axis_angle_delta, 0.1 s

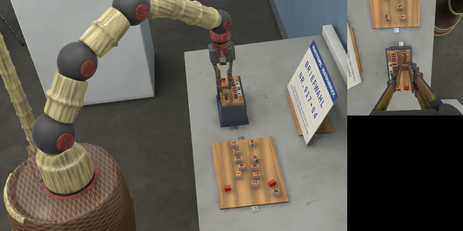R 705 219 152, 0 0 -100, -92 38 0, 21. Camera 6 -1232 1385, 24 73 -64, 90 -41 -13

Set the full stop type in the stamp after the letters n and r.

position: -0.2 -0.2 -1.2; rotation: -0.12 0.13 0.99 0.5; gripper: 1.3
